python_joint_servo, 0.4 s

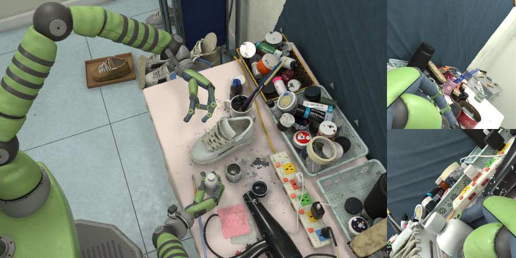R joints 25 75 30 120 -27 -66 34, 625 50 798, 39 91 -16, 92 -40 -3, 13, tips 11 32 148, 24 64 143, 6 57 142. L joints 11 39 -1 90 -116 -70 123, 636 138 1017, -43 -82 -37, -87 49 -10, 21, tips 16 -15 147, 15 -67 144, 6 -34 78. Torso joints 416. Camera 470 -564 2106, 11 52 -85, 94 -32 -7
right.servo_j([0.437, 1.309, 0.529, 2.089, -0.465, -1.158, 0.601])
right.gripper.move(0.013)
right.move_thumb(0.011, 0.032, 0.148)
right.move_index(0.024, 0.064, 0.143)
right.move_middle(0.006, 0.057, 0.142)
left.servo_j([0.199, 0.683, -0.021, 1.574, -2.032, -1.218, 2.144])
left.gripper.move(0.021)
left.move_thumb(0.016, -0.015, 0.147)
left.move_index(0.015, -0.067, 0.144)
left.move_middle(0.006, -0.034, 0.078)
torso.move(0.416)

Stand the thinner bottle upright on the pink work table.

right.servo_j([0.437, 1.327, 0.517, 2.073, -0.481, -1.162, 0.600])
right.gripper.move(0.000)
right.move_thumb(0.016, 0.060, 0.143)
right.move_index(0.020, 0.043, 0.137)
right.move_middle(0.005, 0.048, 0.139)
left.gripper.move(0.019)
left.move_thumb(0.015, -0.015, 0.146)
left.move_middle(0.006, -0.033, 0.080)
